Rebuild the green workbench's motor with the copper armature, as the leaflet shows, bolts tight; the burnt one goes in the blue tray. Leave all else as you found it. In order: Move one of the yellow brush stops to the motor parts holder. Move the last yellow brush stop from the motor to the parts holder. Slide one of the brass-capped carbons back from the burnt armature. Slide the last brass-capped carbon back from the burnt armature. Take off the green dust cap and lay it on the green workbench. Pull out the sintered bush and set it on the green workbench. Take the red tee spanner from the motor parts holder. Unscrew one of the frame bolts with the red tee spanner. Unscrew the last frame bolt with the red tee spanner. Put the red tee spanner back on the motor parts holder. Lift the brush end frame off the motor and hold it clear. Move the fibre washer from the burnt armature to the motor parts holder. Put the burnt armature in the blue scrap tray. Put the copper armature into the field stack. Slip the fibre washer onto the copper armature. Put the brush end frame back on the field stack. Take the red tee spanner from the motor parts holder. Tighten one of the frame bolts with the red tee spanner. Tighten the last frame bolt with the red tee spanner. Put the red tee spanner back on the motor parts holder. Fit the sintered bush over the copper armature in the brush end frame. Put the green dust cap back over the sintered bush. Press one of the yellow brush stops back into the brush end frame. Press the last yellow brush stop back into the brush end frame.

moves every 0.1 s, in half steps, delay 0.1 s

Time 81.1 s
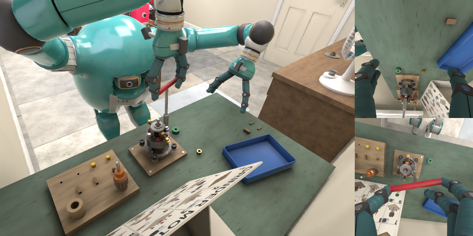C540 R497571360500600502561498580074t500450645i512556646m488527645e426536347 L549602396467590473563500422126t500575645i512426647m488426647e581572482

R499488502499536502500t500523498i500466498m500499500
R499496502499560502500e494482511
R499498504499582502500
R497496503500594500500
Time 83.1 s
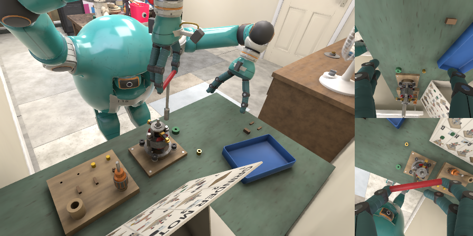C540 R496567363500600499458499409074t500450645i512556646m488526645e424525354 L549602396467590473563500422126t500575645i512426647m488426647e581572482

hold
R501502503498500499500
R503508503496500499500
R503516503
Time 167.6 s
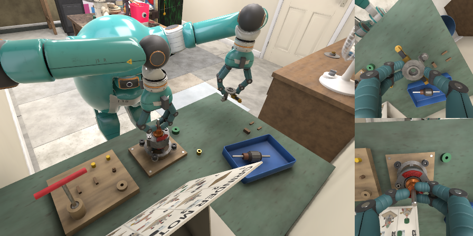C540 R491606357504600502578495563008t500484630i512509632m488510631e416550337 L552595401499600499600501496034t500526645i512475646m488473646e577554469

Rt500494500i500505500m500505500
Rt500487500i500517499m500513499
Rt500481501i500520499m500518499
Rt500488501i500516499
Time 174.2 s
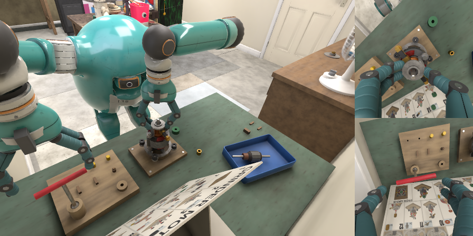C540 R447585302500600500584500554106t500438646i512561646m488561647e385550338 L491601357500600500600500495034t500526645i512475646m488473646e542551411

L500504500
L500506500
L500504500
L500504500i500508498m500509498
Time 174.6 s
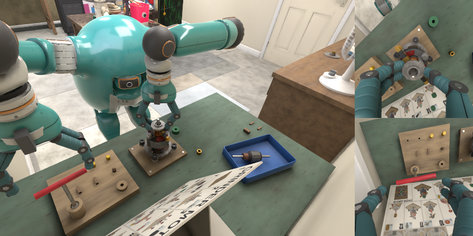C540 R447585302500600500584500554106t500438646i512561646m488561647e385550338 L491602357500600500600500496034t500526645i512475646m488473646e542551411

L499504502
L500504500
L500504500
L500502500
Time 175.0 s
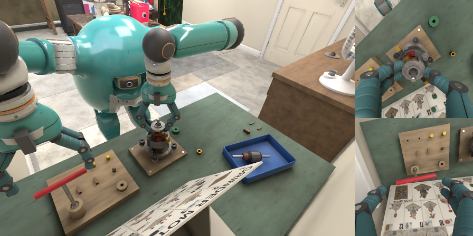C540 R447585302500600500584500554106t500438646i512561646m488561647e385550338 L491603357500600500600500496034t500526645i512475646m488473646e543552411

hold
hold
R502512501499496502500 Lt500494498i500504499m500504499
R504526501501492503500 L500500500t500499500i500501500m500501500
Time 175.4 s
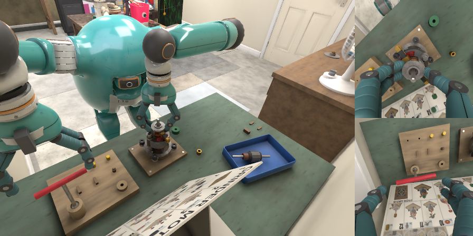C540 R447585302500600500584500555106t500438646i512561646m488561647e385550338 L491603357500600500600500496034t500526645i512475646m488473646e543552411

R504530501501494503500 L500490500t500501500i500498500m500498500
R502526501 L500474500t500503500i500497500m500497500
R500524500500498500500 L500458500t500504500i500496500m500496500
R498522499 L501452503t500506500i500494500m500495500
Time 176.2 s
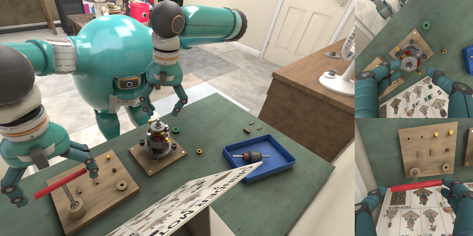C540 R447594302499600500581501558106t500438646i512561646m488561647e384553337 L495590360497600498599502490049t500533646i512467647m488467647e545546415

L586512559485536512500
L593522563484538511500
L594526566484538511500
L594526566484540511500e574540624
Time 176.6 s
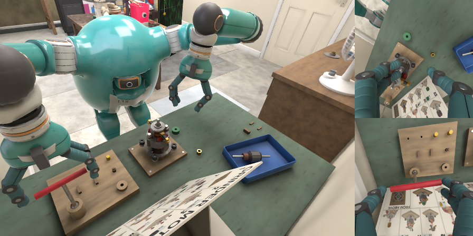C540 R448594302499600500581501558106t500438646i512561646m488561647e384553337 L514593373487598488592508462049t500534646i512467647m488467647e565553433

L594526566482540509500e559534632
L594526566478538507500e542532632
L593526563478538507500e527528632
L586524559479536506500e511516622
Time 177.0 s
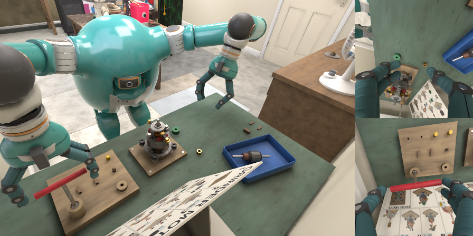C540 R448594302499600500581501558106t500438646i512561646m488561647e384553337 L534598387475594478577506436049t500534646i512467647m488467647e579561462

L567518546482528502500e500504595
L547514531489518502500
L525506515496510501500
L509502505
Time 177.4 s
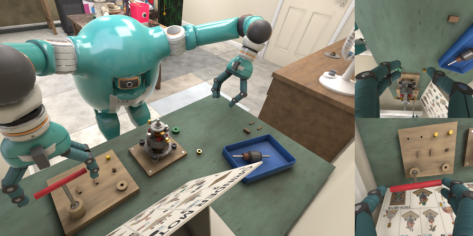C540 R448594302499600500581501558106t500438646i512561646m488561647e384554337 L547602396467591473564500423049t500534646i512467647m488467647e579563483

L500500500500500500500
hold
Rt500505499i500495500m500497499
Rt500513499i500487500m500489499
Rt500512500m500489500
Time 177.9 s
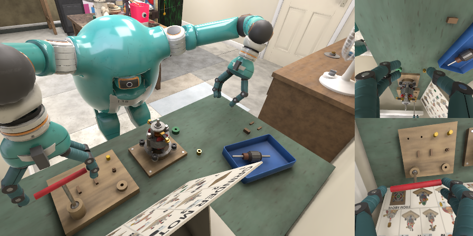C540 R448594302499600500581501558101t500440646i512559646m488559647e384553337 L548602396467591473563500423049t500534646i512467647m488467647e579563484

Rt500509500i500487500m500488500
Rt500499501i500495501m500497501
Rt500511502i500487501m500491501
Rt500523500i500479500m500484500
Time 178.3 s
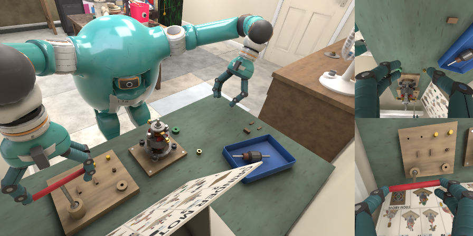C540 R448594302499600500581501558090t500444646i512553646m488548647e384553337 L548602396467591473563500423049t500534646i512467647m488467647e579563484

Rt500529499i500477500m500481499
Rt500528498i500471498m500481497
Rt500531496i500466497m500486497
Rt500530495i500464496
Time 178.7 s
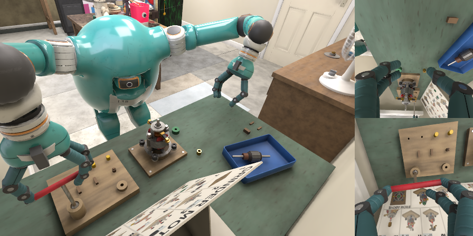C540 R447594302498600500581501558075t500449646i512555647m488528646e384553337 L548602396467591473563500423049t500534646i512467647m488467647e579563484

Ri500463496
Ri500462496
R502496501t500525497i500466497m500501500
R502478501t500523498i500467498m500503501
R500454500t500521498i500468498m500504501e509478505
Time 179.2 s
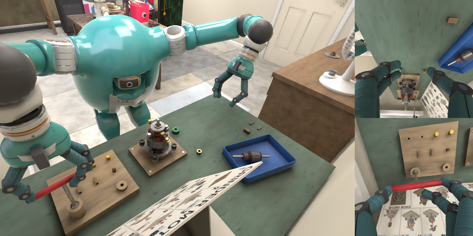C540 R447594302498600500581502558071t500451645i512557646m488522644e385553337 L548602396467591473563500423049t500534646i512467647m488467647e579563484

R499426502t500520499i500469499m500504501
R503414505t500519499
R511432512i500467498
R520456523500496500500t500521498i500465497
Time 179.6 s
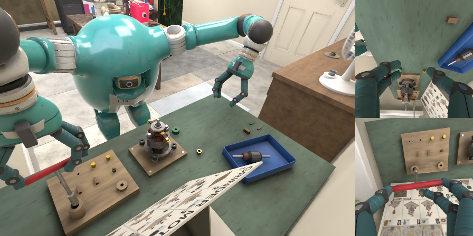C540 R448580303499600500581501558074t500451645i512557646m488526645e388548338 L548602396467591473563500423049t500534646i512467647m488467647e579563484

R536470542500492500500t500523498i500464497m500499500
R555472563500490500500t500524497m500498499e530478506
R564474574500488500500e535476508
R568472580500488500500t500523498i500465498e544476508
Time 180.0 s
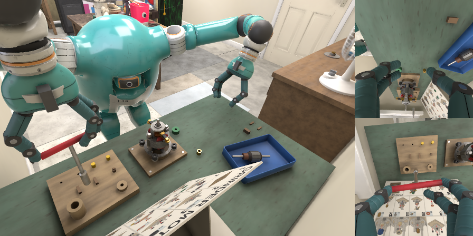C540 R455572311499600500578501562073t500451645i512557646m488526645e394544339 L547602396467591473563500423049t500534646i512467647m488467647e579563484

R567472582500488500500i500467498e550478508
R567472582501486498500t500522498i500468498m500501500e553474512
R570472581503486499500i500467498m500501501
R570470581502486501500i500465498
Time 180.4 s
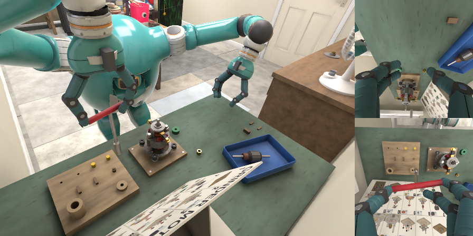C540 R470566329499600499572501570073t500451645i512557646m488525644e404539341 L548602396467591473563500423049t500534646i512467647m488467647e579563484

R570472581500486500500
R568472580501488498500e562474529
R564474574501488498500e559474533
R555484567500490500500t500521498i500467498e556482529
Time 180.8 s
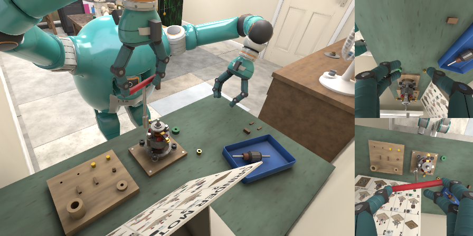C540 R486559347499600500564501577073t500451645i512557646m488526645e419533346 L548602396467591473563500423049t500534646i512467647m488467647e579563484

R545508553500492500500e540496518
R535530539501492498500m500501500e526506505
R521542524
R510540514t500520498
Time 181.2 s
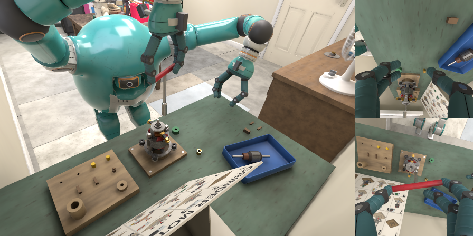C540 R496561359499600499559501581073t500451645i512557646m488526645e428532350 L548602396467591473563500423049t500534646i512467647m488467647e579563484

R503526505i500465498
Rt500521499m500499500
hold
Rt500522498
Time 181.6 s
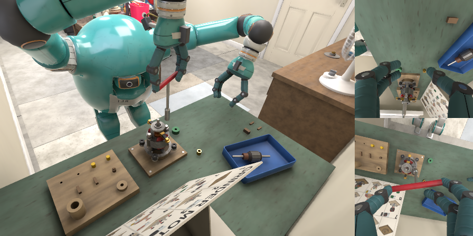C540 R497567361499600499558501581074t500451645i512557646m488527645e428534349 L548602396467591473563500423049t500534646i512467647m488467647e579563484

R501500498
R501502496
R501506496497500501500
R501512498
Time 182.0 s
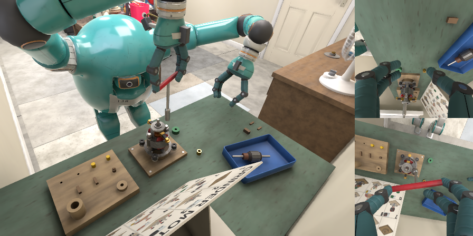C540 R497567361500600500558501581073t500451645i512557646m488526645e428534349 L548602396467591473563500423049t500534646i512467647m488467647e579563484

R500516500
R500516500
R500516500
hold
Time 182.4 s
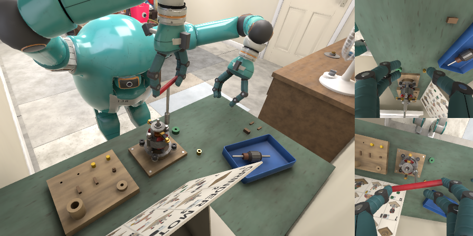C540 R498570360499600498558502581073t500451645i512557646m488526645e428535348 L548602396467591473563500423049t500534646i512467647m488467647e579563484

R500502500t500521498i500466498m500501500
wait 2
R498500499
R496502499
R496504499t500522498i500464498m500499500
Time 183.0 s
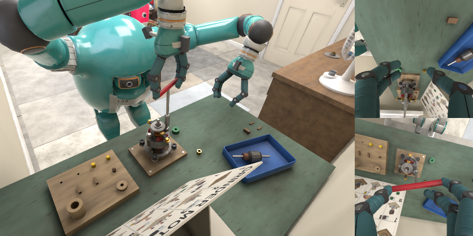C540 R497571360499600498558502581074t500451645i512557646m488526645e428536347 L548602396467591473563500423049t500534646i512467647m488467647e579563484

R498506499
R500506500
R500506500498498499500
R502508501498486499500
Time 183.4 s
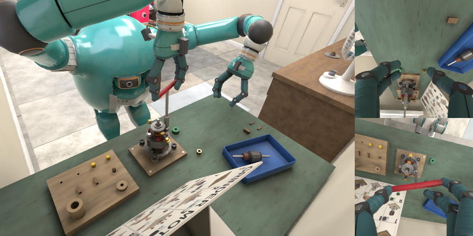C540 R497572360499600498558502581073t500451645i512557646m488526645e427537347 L548602396467591473563500423049t500534646i512467647m488467647e579563484

R502508501500476500500i500466498
R502508501499472502500e501506498
R502508501499476502500t500521498i500467498m500501500e500502500
R499500502500486500500
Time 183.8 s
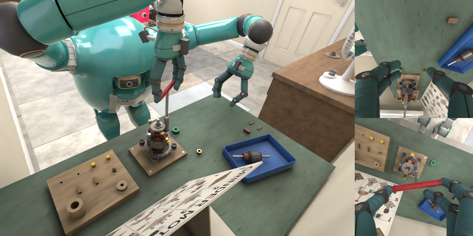C540 R497574360499600498546502589073t500451645i512557646m488526645e428538346 L548602396467591473563500423049t500534646i512467647m488467647e579563484

hold
R500498500500498500500t500520498i500465498
hold
Rt500521498m500499500
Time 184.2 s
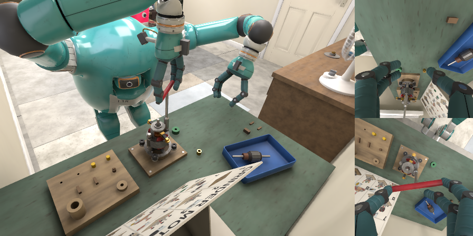C540 R497574361499600498540502592074t500451645i512557646m488526645e428538346 L548602396467591473563500423049t500534646i512467647m488467647e579563484

R500500500500508500500
R499500497500542500500
R497498497502578501500e496486507
R496500499502596501500
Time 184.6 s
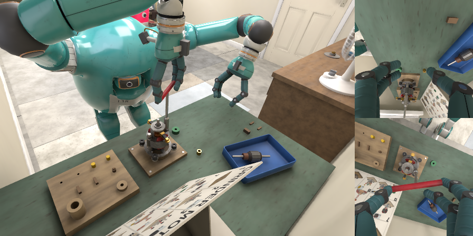C540 R497574360499600498552502586073t500451645i512557646m488526645e428537346 L548602396467591473563500423049t500534646i512467647m488467647e579563484

R496500499500598500500e489482509
R496498501500598500500
R495500503500598500500i500467498m500501500e488480511
R495500503500598500500
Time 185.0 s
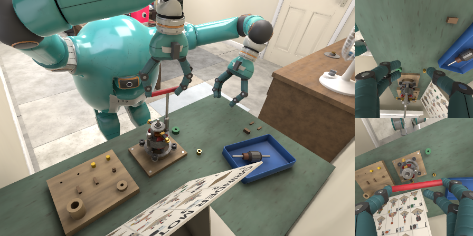C540 R496574360498600499596503529073t500451645i512557646m488526645e426533348 L548602396467591473563500423049t500534646i512467647m488467647e579563484

R495498503503592499500e488480511
R497498501503558499500t500520499i500466498
hold
Rt500521498i500465498
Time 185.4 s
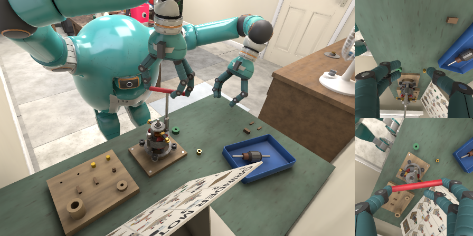C540 R495574361498600501595502468074t500451645i512557646m488526645e424530350 L548602396467591473563500423049t500534646i512467647m488467647e579563484

hold
R500500500t500517499i500473500m500499500
Rt500506500i500491501m500499500
Rt500499500i500501500m500501500
Rt500498500i500502500m500503500
Rt500497500i500503500m500505500
Rt500496500i500504500m500505500
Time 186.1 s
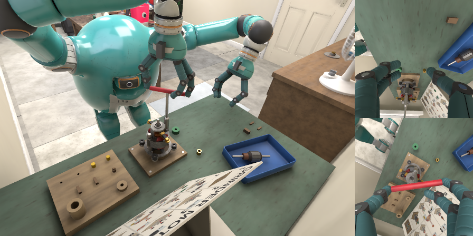C540 R495574361498600501594502467078t500448645i512559646m488528645e424530350 L548602396467591473563500423049t500534646i512467647m488467647e579563484

Rt500489500i500511500m500521501
Rm500530501
Rt500493500i500505500m500527501
Ri500498501
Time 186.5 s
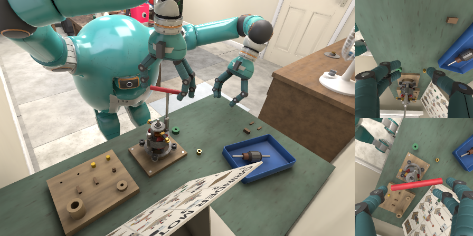C540 R495574361498600501594502467104t500439645i512570646m488550647e423530350 L548602396467591473563500423049t500534646i512467647m488467647e579563484

Ri500494500
Ri500493500
R499500496i500494500m500501500
R501502479499502497500
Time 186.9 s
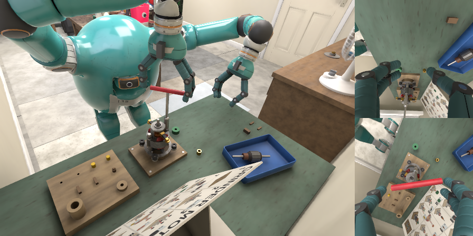C540 R495574361498600501594502467107t500438645i512563646m488560647e423530350 L548602396467591473563500423049t500534646i512467647m488467647e579563484

R503504461
R515504463499500497500
R524502472
R519502487
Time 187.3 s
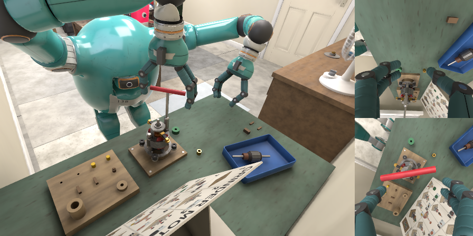C540 R497574354500600500594500467107t500437645i512562646m488561647e424531349 L547602396467591473563500423049t500534646i512467647m488467647e579563484

hold
R501500498
hold
R500500506500498500500
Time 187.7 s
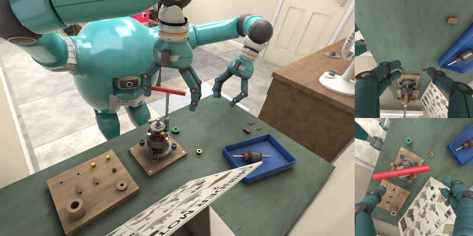C540 R499575352500600500594500467107t500437645i512562646m488561647e426532349 L548602396467591473563500423049t500534646i512467647m488467647e579563484

R503498535500490500500
R511496567500482500500
R539496591500476500500e542484531
R571498596500470500500e575488547
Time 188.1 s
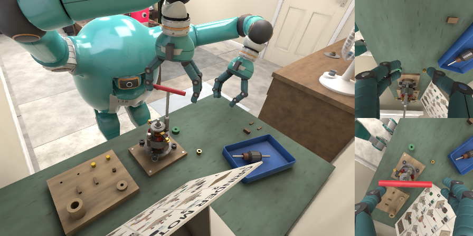C540 R501574362500600500597500476107t500437645i512562647m488561647e427531350 L547602396467591473563500423049t500534646i512467647m488467647e579563484

R596500554500466500500t500501500e597508552
R606502498500466500500e603528552
R579504442500468500500e575534534
R535502408499468497500
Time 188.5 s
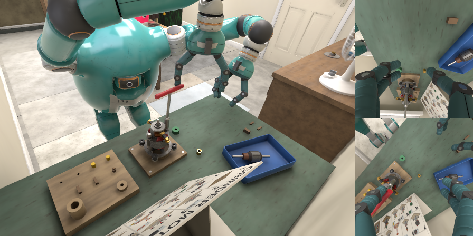C540 R521574370499600500600501501106t500438645i512562647m488561647e447533361 L548602396467591473563500423049t500534646i512467647m488467647e579563484

R470500408499466497500
R417500432498466499500
R396498484498468499500e393486436
R395500534500470500500e395482454
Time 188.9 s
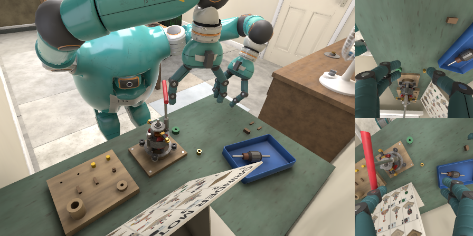C540 R512574353500600500597500526105t500438645i512562647m488561647e443536355 L548602396467591473563500423049t500534646i512467647m488467647e579563484

R418500580500470500500e425482477
R456498618502470501500t500499500e474480502
R506500627501468503500e532482525
R561500607501466503500e579492546
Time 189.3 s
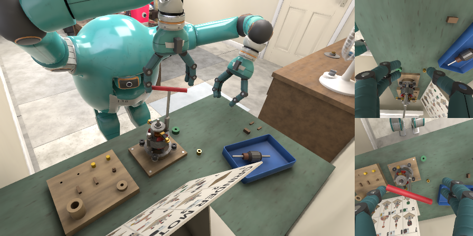C540 R498574372501600500588500548106t500438645i512562647m488561647e427532350 L547602396467591473563500423049t500534646i512467647m488467647e579563484

R594500559501466503500e598508552
R602502497500468500500e590520545
R572502442501468498500e554526520
R522502404501466498500e509526486
